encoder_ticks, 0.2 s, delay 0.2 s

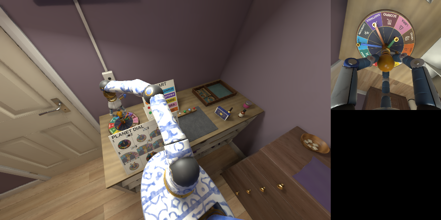R joints 12 68 61 63 -56 77 -133, 640 151 155, 0 1 -100, -99 11 0, 35, tips 0 -26 146, 22 13 146, -22 13 146. Torso joints 589. Base. Camera 7 112 810, 56 -33 -76, -50 -87 0
2190,2822,2747,2762,1410,2922,536,35,0,-26,146,22,13,146,-22,13,146,589,0,0,2048

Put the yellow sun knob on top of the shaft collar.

2180,2831,2741,2755,1407,2916,539,21,0,-1,134,-10,-6,125,9,-4,126,589,0,0,2048
